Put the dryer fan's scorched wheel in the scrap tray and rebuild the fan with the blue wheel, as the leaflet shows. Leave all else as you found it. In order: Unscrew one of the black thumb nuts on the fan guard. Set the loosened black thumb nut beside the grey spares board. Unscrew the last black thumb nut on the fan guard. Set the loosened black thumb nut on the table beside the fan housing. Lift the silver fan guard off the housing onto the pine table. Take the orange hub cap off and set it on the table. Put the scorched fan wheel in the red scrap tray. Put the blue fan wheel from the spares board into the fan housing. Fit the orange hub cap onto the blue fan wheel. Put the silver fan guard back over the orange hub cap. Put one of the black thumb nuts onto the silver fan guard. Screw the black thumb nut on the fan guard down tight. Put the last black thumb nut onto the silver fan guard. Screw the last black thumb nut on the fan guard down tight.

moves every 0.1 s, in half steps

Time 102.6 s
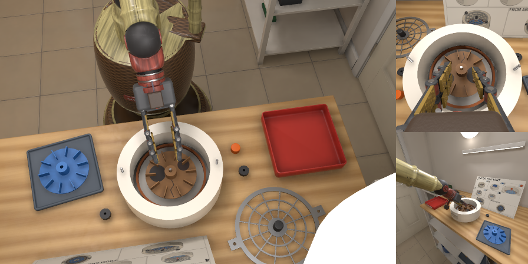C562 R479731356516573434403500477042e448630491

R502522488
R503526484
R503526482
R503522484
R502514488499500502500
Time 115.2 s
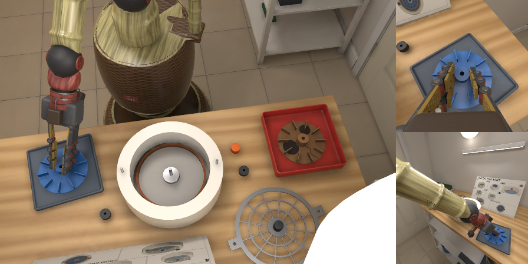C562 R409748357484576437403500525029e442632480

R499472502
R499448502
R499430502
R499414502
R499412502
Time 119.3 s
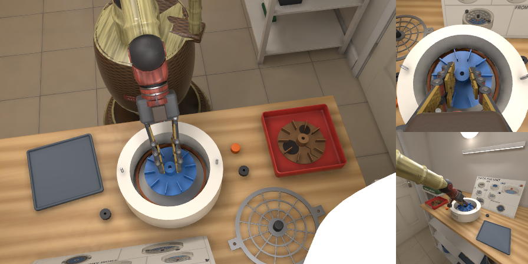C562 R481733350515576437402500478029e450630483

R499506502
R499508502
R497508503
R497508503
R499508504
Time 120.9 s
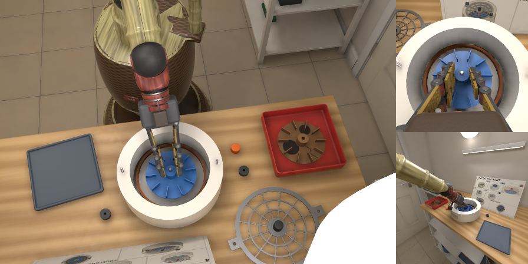C562 R481739350514576437402500478029e451631480

hold
hold
hold
hold
hold
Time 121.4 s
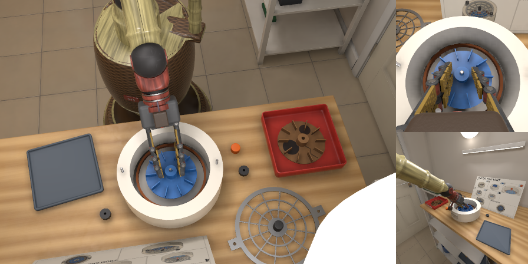C562 R481739350514577437402500478040e451631480

R499490504
R499482504
R499468504
R498452501
R499438502
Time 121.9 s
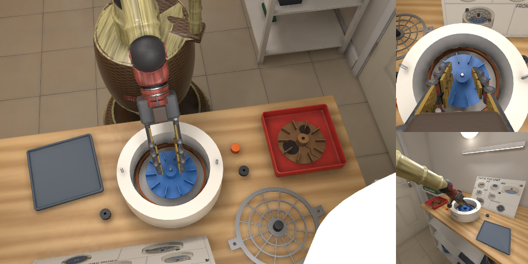C562 R481732350514577437402500478040e450630482

R501432502
R512440508506496502500
R531454516513492504500
R554474527525488506500
R576492538534484511500
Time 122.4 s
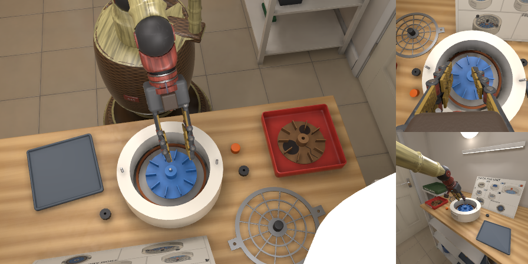C562 R489721354515584448404500472040e450628485

R591504544540480512500
R600510549543478515500
R601512552545478518500
R599514553545478518500
R590520548539480516500
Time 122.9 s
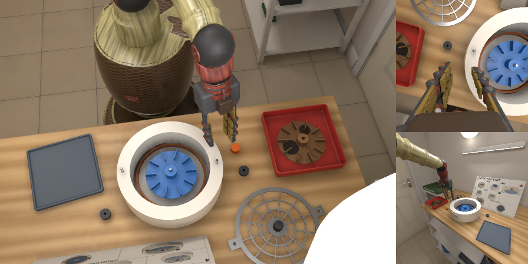C562 R514724366507599485411499455040e461631468

R574526539533482514500
R551538530524488511500
R528550519513494506500
R510560509506498502500
R501558504
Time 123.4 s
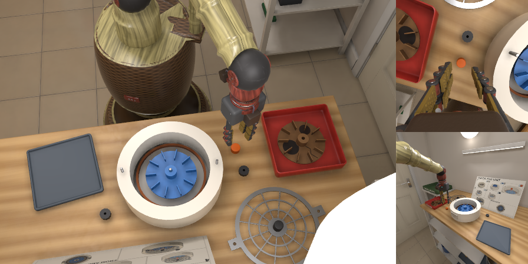C562 R524737371499600500414500448040e472637457

R499550504
R499534504
R499518502
hold
hold
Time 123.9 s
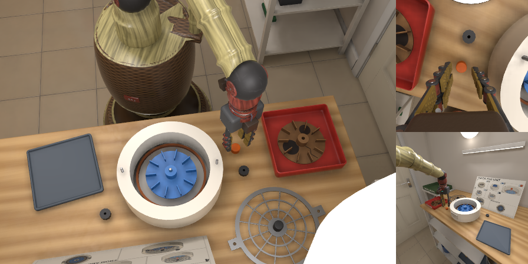C562 R524744371500600500414500448040e473638455

hold
R499502504
R499508504
R499518502
R498524501
R497526503
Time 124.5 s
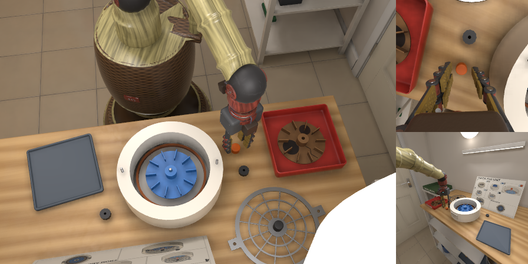C562 R524747371500600500414500448040e474639454

R499522504
R499514502500498500500
R499508502500496500476
hold
R497498503498502499500
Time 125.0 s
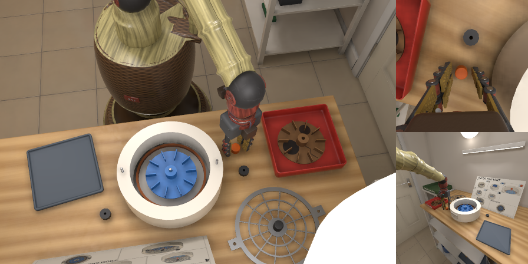C562 R524752371500600501415500447039e475640452

hold
hold
hold
hold
R499496502
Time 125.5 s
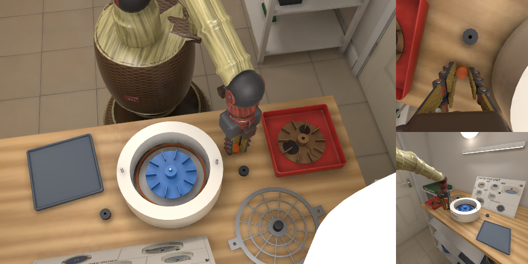C562 R524752371500600500415500448024e474640453

hold
hold
R499486502
R499472502
R499448502
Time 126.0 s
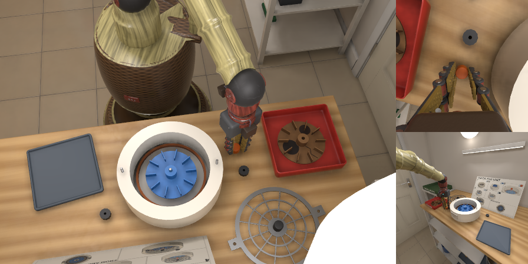C562 R524750371500600500415500448024e474640453

R499430504
R499418504
R496416501
R487420494502502501500
R474432488502506501500
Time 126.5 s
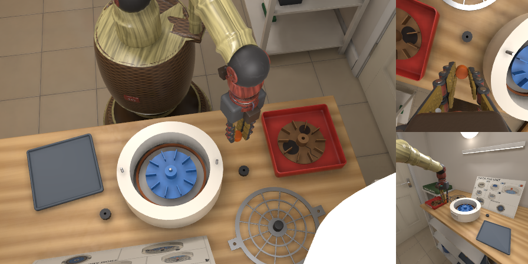C562 R523730370500600500415500448024e471636458

R453452477500510500500
R432470469500514500500
R414484459500518500500
R406490452500520500500
R402496451499522502500
